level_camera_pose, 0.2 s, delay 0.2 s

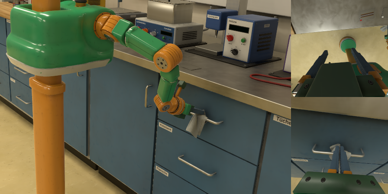R 248 553 1404, 70 37 61, 66 -1 -75, 3. L -131 166 1736, 0 100 0, 67 0 -75, 80. Camera 1265, 2 34 94, 100 -6 0
R562638601570537561566499425003 L467542684500600500567500425080

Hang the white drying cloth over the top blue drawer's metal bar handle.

R562639601570538561566499425024
